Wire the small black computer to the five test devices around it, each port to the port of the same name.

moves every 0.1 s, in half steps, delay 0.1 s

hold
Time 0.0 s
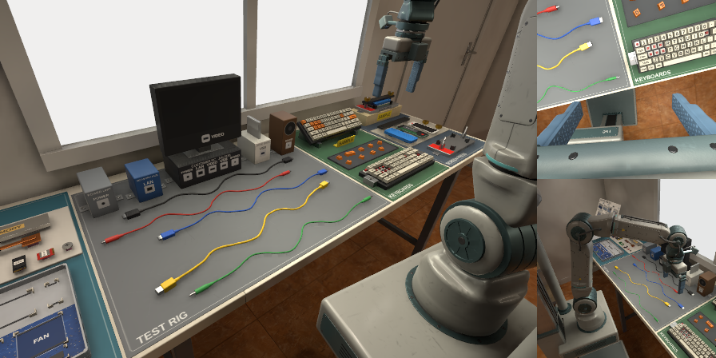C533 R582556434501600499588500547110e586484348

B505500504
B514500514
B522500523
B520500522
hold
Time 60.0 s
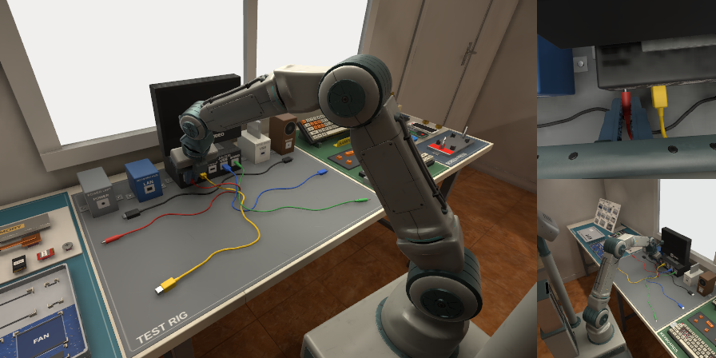C533 R449620423476591532580500560010e534535364

R484500518
R484502518
hold
R490500511
R495500504
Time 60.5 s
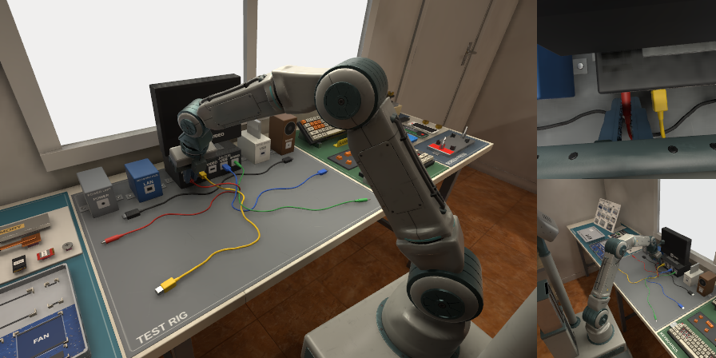C533 R449620424477592531580499560010e534536365

R498500501
R501500497
R501500497503500501500
hold
hold
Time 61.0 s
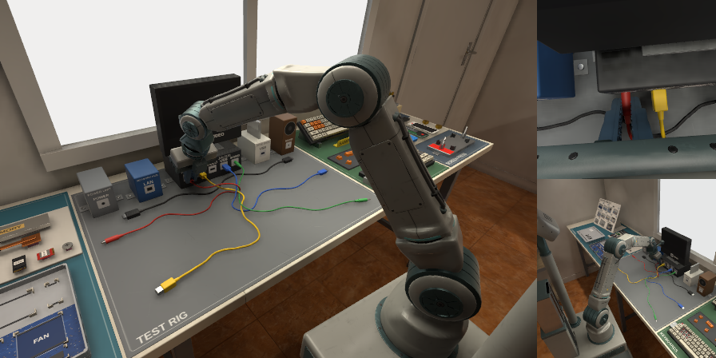C533 R449620424475591533580500560010e534535364

R501500497500500500523
hold
hold
R501500502
R504486498500506500500
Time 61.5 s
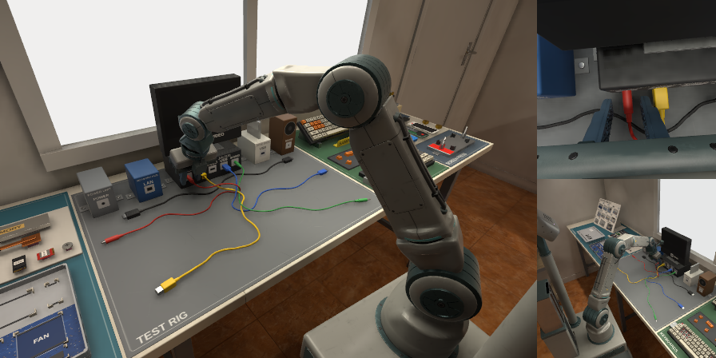C533 R449621423475591534580500560033e534535363

R508462490500516500500
R523444492500530500500
R544440504498544501500
R568456529498552501500
R589480552499554498500
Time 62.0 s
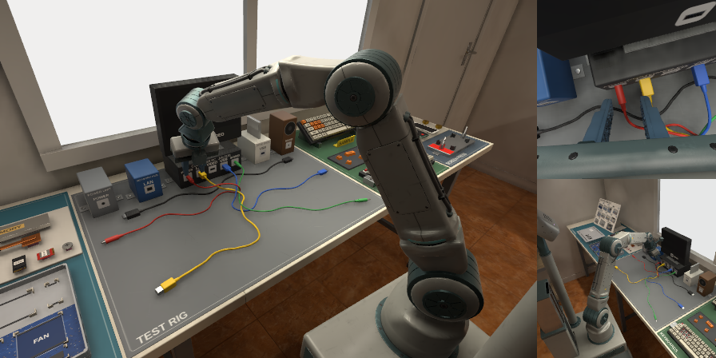C533 R456609423484591538593500538033e538531358

R599500567499554498500
R602506570500554500500
R604506569500554500500
R604504569500554500500
R604506569499554498500
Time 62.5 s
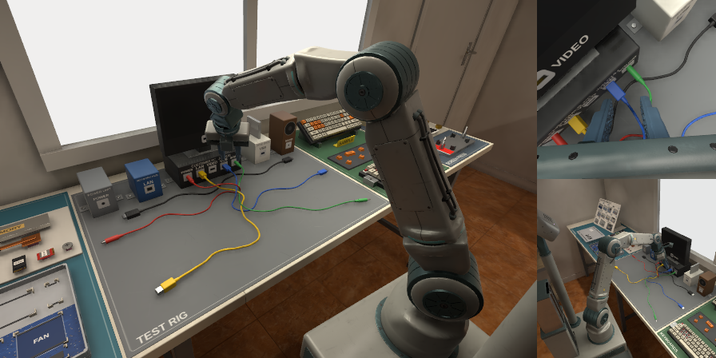C533 R483609441505591541599500488033e541530360

R603506567500554500500
R601508568500554500500
R601508568500554500500
R597520564500554500500
R589540556500552500500
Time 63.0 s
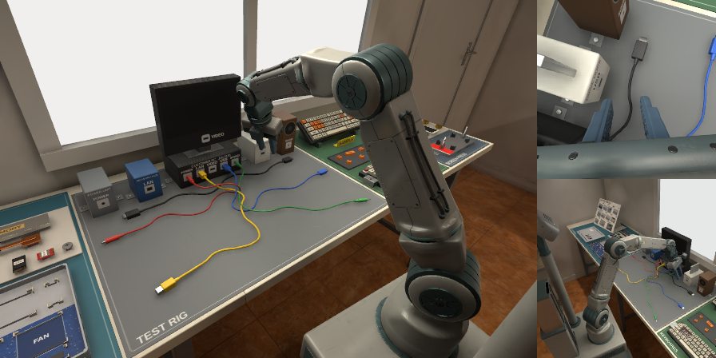C533 R510611459524591533581500441033e540533369

R570552543500544500500
R548552529500530500500
R526534514500516500500
R509516505500506500500
hold
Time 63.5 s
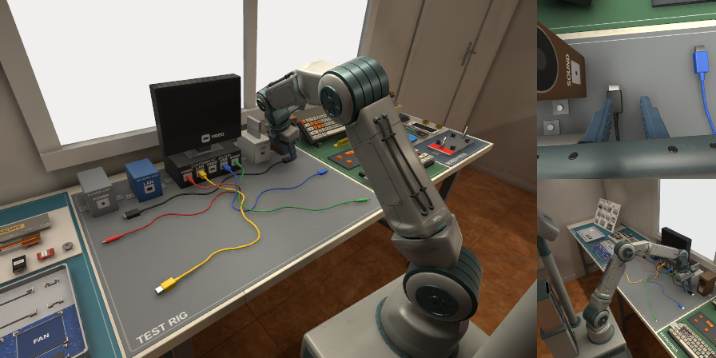C533 R524622467532592524560500420033e537539377

hold
R500498500500500500500
R500498500500500500531
hold
R500500500
hold
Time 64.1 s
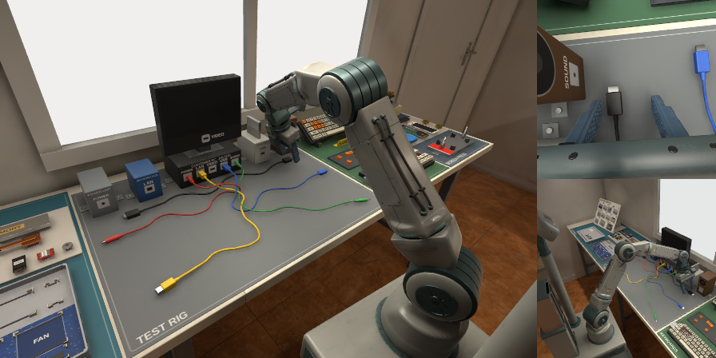C533 R524622467533591524560500420064e537539377

R501508502
R500520504500498500500
R500526504
R499524503
R500518500
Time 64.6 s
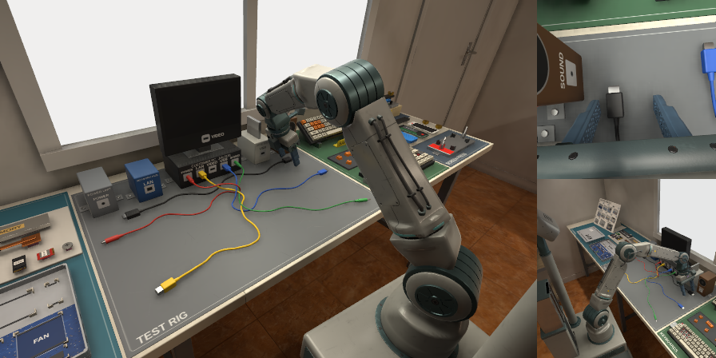C533 R524627468532591524561500420064e536541378

hold
hold
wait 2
R500502500500500500460
R500502500500500500460
R500502500500500500460
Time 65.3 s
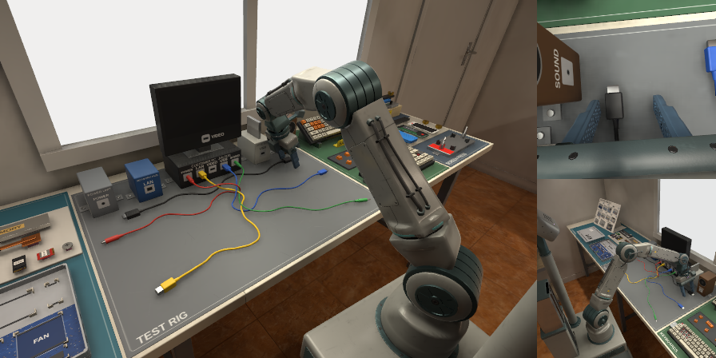C533 R524628467532591524561500420035e536541378

R498500501500500500465
hold
hold
R498488496501494502500
R493462490500486500500
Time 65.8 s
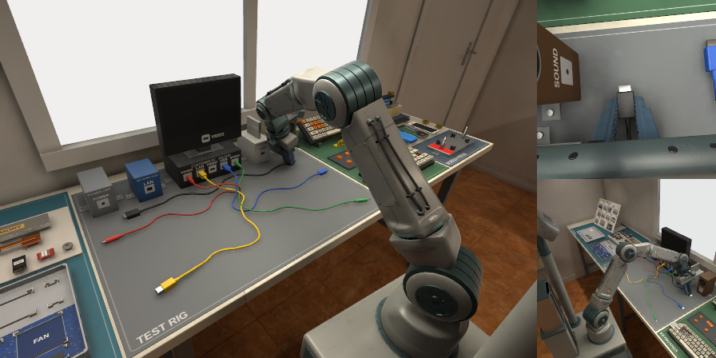C533 R524627467532591525562500421020e536540378

R485434476502474499500
R474418461500460500500
R464426446500450500500
R455454435500446500500
R446484424500444500500
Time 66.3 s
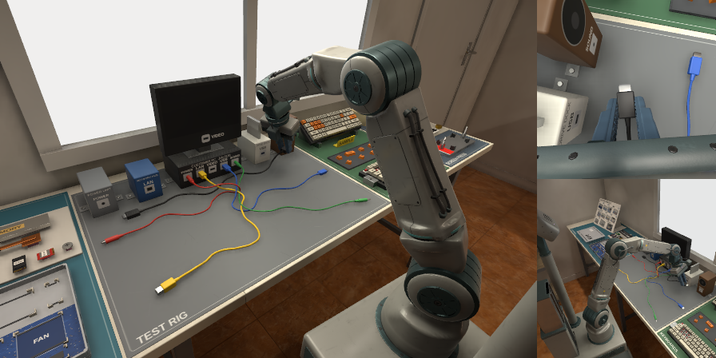C533 R516611456520591536587500450020e547528364

R444496420499444498500
R445498417499444498500
R443500418498444501500
R443502418498444501500
R443502418498442501500
